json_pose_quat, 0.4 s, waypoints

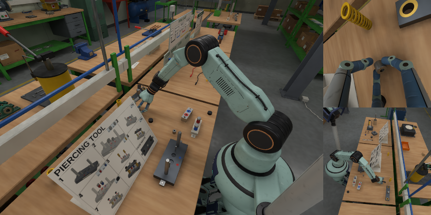R 612 -166 34, 46 36 -82, -64 -51 -58, 25, tips 0 -19 145, 19 9 146, -20 10 146. Base. Camera 212 471 704, 26 -71 -66, -93 -37 4
{"arm": {"position": [0.612, -0.166, 0.034], "rotation": [0.273, -0.859, 0.413, -0.134], "gripper": 0.025, "thumb": [0.000, -0.019, 0.145], "index": [0.019, 0.009, 0.146], "middle": [-0.020, 0.010, 0.146]}, "base": [0.000, 0.000, 0.000]}

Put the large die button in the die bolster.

{"arm": {"position": [0.614, -0.164, 0.034], "rotation": [0.163, -0.887, 0.426, -0.080], "gripper": 0.011, "index": [0.014, 0.008, 0.144], "middle": [-0.015, 0.009, 0.145]}}
